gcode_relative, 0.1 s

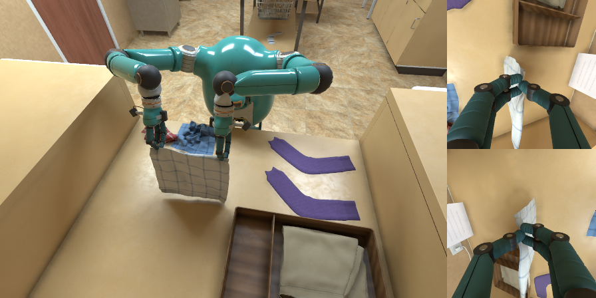R 560 -186 277, 37 0 -93, -93 -1 -37, 0, tips 0 -3 141, 12 6 144, -12 7 144. L 564 46 278, 38 0 -92, 92 0 38, 0, tips 0 4 142, 12 -7 145, -12 -6 145. Base. Camera 1015 179 878, -62 -17 -77, -21 98 -5

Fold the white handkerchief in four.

T1 G91 G1 X-5.3 Y0.1 Z-7.2 A0.1 B0.8 C-0.1 S0.0
T2 G91 G1 X-4.9 Y-0.5 Z-8.1 A-0.4 B0.9 C0.1 S0.0
